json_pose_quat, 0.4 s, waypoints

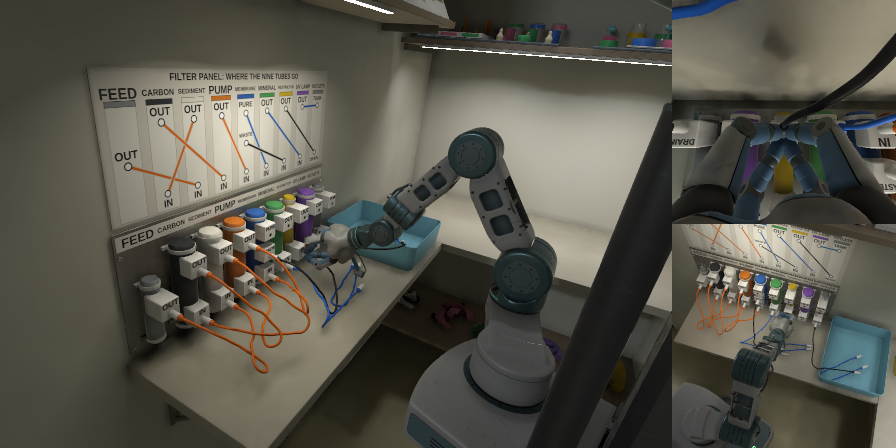R 655 -6 938, 82 24 -53, 15 79 60, 3, tips 0 -15 156, 15 0 156, 0 8 153, -8 0 153. Base. Camera -102 664 1472, 64 -65 -40, -68 -73 8
{"arm": {"position": [0.655, -0.006, 0.938], "rotation": [0.419, 0.213, 0.847, 0.248], "gripper": 0.003, "thumb": [0.000, -0.015, 0.156], "index": [0.015, 0.000, 0.156], "middle": [0.000, 0.008, 0.153], "ring": [-0.008, 0.000, 0.153]}, "base": [0.000, 0.000, 0.000]}

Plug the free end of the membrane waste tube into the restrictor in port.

{"arm": {"position": [0.671, 0.001, 0.943], "rotation": [0.413, 0.212, 0.851, 0.245], "gripper": 0.000, "thumb": [0.000, 0.020, 0.130], "index": [-0.033, 0.000, 0.111], "middle": [0.000, -0.032, 0.114], "ring": [0.032, 0.000, 0.114]}}
